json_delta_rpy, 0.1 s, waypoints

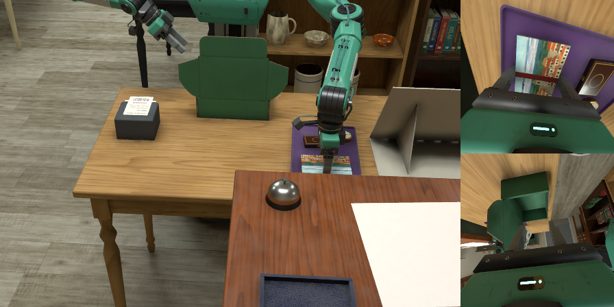R 476 -90 207, -6 70 -71, -99 -10 -1, 49. L 794 397 21, 0 0 -100, -99 -11 0, 88. Base. Camera 2074 331 954, -80 -13 -58, -16 99 0

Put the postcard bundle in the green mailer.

{"right": {"position": {"x": 0.1, "y": -0.2, "z": 0.4}, "rotation": {"roll": -0.3, "pitch": -0.2, "yaw": 0.5}}, "left": {"position": {"x": -1.9, "y": -0.6, "z": 9.7}, "rotation": {"roll": 0.3, "pitch": 0.0, "yaw": -0.3}, "grip": 0.76}}
